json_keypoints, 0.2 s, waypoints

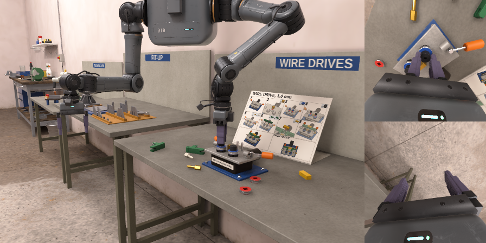R 407 -366 137, 4 1 -100, 65 -76 2, 94. L 317 261 119, 0 0 -100, -100 6 0, 25. Base. Camera 1463 452 442, -93 -29 -21, -29 96 -1
{"right": {"points": [402.4, -367.2, 256.8, 369.6, -323.0, 135.9, 444.2, -409.2, 137.8]}, "left": {"points": [316.9, 260.3, 239.1, 294.3, 262.0, 119.2, 339.0, 259.3, 119.1]}, "base": [0.0, 0.0, 0.000]}

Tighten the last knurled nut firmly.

{"right": {"points": [402.6, -367.7, 257.0, 369.9, -323.5, 136.1, 444.4, -409.7, 138.1]}, "left": {"points": [318.2, 258.5, 239.1, 292.8, 273.9, 119.2, 343.5, 244.1, 119.0]}, "base": [0.0, -0.3, 0.000]}
